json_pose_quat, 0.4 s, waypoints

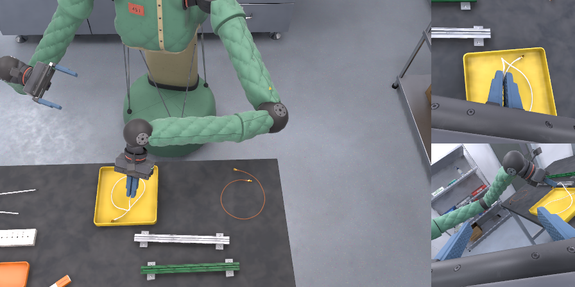R 617 -158 228, 20 98 -7, 92 -21 -33, 110. L 881 113 94, 56 -7 -82, -12 -99 0, 4. Camera 1416 432 1305, -53 -6 -84, -15 99 3
{"right": {"position": [0.617, -0.158, 0.228], "rotation": [0.512, -0.636, -0.362, -0.450], "gripper": 0.110}, "left": {"position": [0.881, 0.113, 0.094], "rotation": [0.019, 0.953, -0.057, 0.296], "gripper": 0.004}}

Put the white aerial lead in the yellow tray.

{"right": {"position": [0.617, -0.159, 0.228]}, "left": {"position": [0.864, 0.131, 0.036], "rotation": [-0.005, 0.956, 0.011, 0.293], "gripper": 0.000}}
